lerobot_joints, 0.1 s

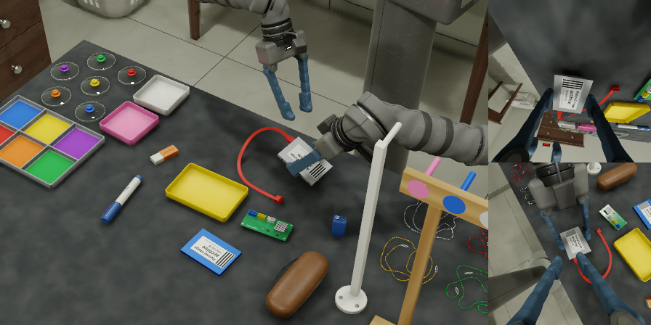R joints 53 32 -63 125 -148 103 -28, 411 1 135, 10 43 -90, 97 -23 0, 30. L joints 26 29 -35 111 102 -108 -7, 443 62 53, -4 -57 -82, 100 -1 -3, 68. Camera 1415 740 1229, -53 -47 -71, -67 75 0
{"right_j1.pos": 52.8, "right_j2.pos": 32.0, "right_j3.pos": -62.8, "right_j4.pos": 125.1, "right_j5.pos": -147.6, "right_j6.pos": 102.6, "right_j7.pos": -28.2, "right_grip.pos": 24, "left_j1.pos": 26.2, "left_j2.pos": 29.4, "left_j3.pos": -34.6, "left_j4.pos": 110.7, "left_j5.pos": 101.8, "left_j6.pos": -107.6, "left_j7.pos": -7.3, "left_grip.pos": 55}

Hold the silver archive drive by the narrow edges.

{"right_j1.pos": 52.9, "right_j2.pos": 32.0, "right_j3.pos": -62.8, "right_j4.pos": 125.0, "right_j5.pos": -147.6, "right_j6.pos": 102.6, "right_j7.pos": -28.2, "right_grip.pos": 24, "left_j1.pos": 25.0, "left_j2.pos": 29.2, "left_j3.pos": -30.8, "left_j4.pos": 105.7, "left_j5.pos": 110.2, "left_j6.pos": -106.5, "left_j7.pos": -21.2, "left_grip.pos": 47}
